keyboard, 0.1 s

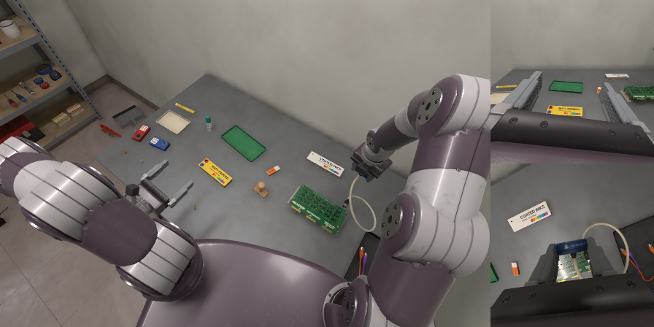R 386 679 405, 20 97 16, 64 -1 -77, 47. L -210 641 372, 60 7 80, 78 19 -60, 94. Base. Camera 919, 0 84 54, 100 0 0

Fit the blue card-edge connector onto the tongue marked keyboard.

R> a20 s14 q1 x10
